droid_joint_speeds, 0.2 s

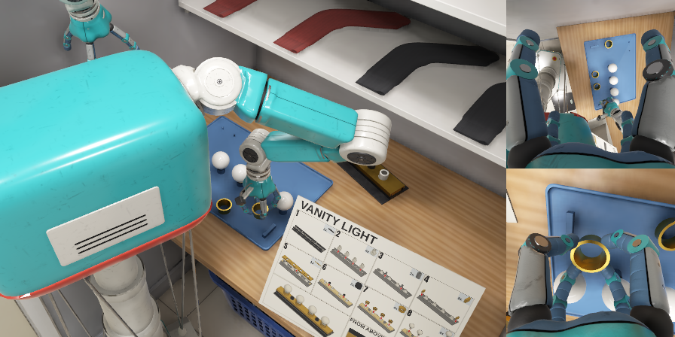R joints -52 58 -14 135 31 -69 48, 22 -400 68, -11 0 -99, 95 -30 -11, 37, tips 0 -26 122, 25 0 122, 0 24 122, -25 0 122. L joints 153 18 -97 99 130 -52 -113, 271 -141 510, 32 -19 -93, 78 -50 37, 126, tips 0 73 123, 73 0 123, 0 -73 123, -73 0 123. Torso joints 649. Base. Camera -698 70 1157, 58 -36 -73, -51 -86 2

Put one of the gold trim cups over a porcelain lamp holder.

[0.06, 0.16, 0.56, 0.34, 0.50, -0.49, 0.64, 0.83, 0.000, 0.000, 0.000, 0.000, 0.000, 0.000, 0.000, 0.000, 0.000, 0.000, 0.000, 0.000, 0.00, 0.00, 0.00, 0.00, 0.00, 0.00, 0.00, 0.00, 0.000, 0.000, 0.000, 0.000, 0.000, 0.000, 0.000, 0.000, 0.000, 0.000, 0.000, 0.000, -0.002, 0.000, 0.000, 0.00]
